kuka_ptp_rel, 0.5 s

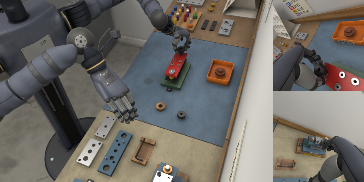R joints 103 10 -76 85 -114 97 -110, 573 37 312, 0 0 -100, 100 0 0, 96, tips 15 -12 123, 21 106 124, 4 106 125, -13 107 122, -28 104 102. L joints 107 95 -110 120 51 -95 100, 392 535 117, 0 0 -100, -25 -97 0, 30, tips 16 -25 124, 24 -70 125, 6 -70 125, -10 -40 60, -21 -40 55. Torso joints 713. Camera 1002 -218 915, -54 40 -74, 68 73 -10

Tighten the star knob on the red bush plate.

R: PTP_REL {A1 -0.03, A2 0.04, A3 -0.01, A4 -0.03, A5 0.00, A6 -0.05, A7 -0.05}
L: PTP_REL {A1 -7.98, A2 13.69, A3 9.72, A4 -3.35, A5 17.76, A6 35.45, A7 -65.13}
L: GRIP(15.4)
L: SET_thumb({thumb_x -0.3, thumb_y 5.4, thumb_z 2.2})
L: SET_index({index_x 0.0, index_y -2.7, index_z 0.4})
L: SET_middle({middle_x 0.2, middle_y -2.4, middle_z 1.8})
L: SET_ring({ring_x 0.1, ring_y -0.8, ring_z -2.5})
L: SET_little({little_x -0.5, little_y -1.3, little_z -2.6})
